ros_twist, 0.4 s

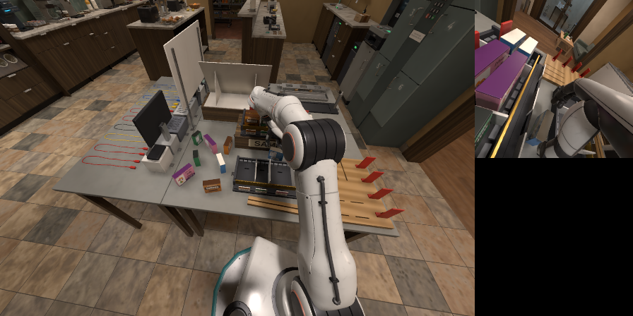R 640 228 93, -1 0 -100, 4 -100 0, 99, tips 21 6 177, 34 127 178, 9 126 178, -14 57 94, -30 55 85. Base. Camera 11 189 712, 58 26 -77, 41 -91 0

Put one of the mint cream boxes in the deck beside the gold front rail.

twist: {linear: {x: 0.001, y: 0.004, z: -0.055}, angular: {x: 0.00, y: 0.00, z: 0.02}}
gripper: {position: 0.099}
thumb: {thumb_x: 0.000, thumb_y: 0.000, thumb_z: 0.000}
index: {index_x: 0.000, index_y: 0.000, index_z: 0.000}
middle: {middle_x: 0.000, middle_y: 0.000, middle_z: 0.000}
ring: {ring_x: 0.000, ring_y: 0.000, ring_z: 0.000}
little: {little_x: 0.000, little_y: 0.000, little_z: 0.000}
cmd_vel: {linear: {x: 0.000, y: 0.000}, angular: {z: 0.000}}
